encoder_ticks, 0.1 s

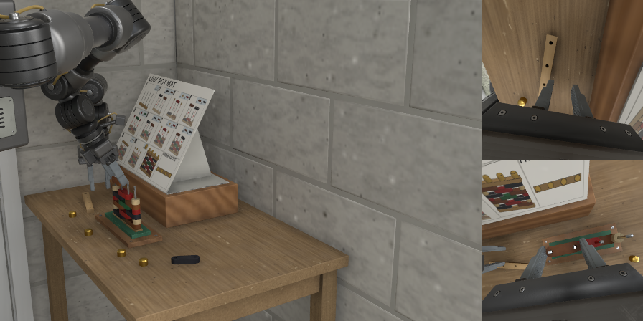R joints 97 -14 -126 96 -72 -17 46, 509 -23 132, 43 -20 -88, -42 -91 0, 64. L joints 82 9 -112 59 -65 5 15, 607 149 55, 0 0 -100, 79 -61 0, 34. Torso joints 774. Camera -582 -1118 589, 81 53 -26, 54 -84 -1
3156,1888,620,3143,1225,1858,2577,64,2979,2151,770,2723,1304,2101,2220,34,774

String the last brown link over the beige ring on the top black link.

3142,1889,613,3133,1235,1850,2568,76,2979,2151,770,2724,1304,2100,2221,34,774
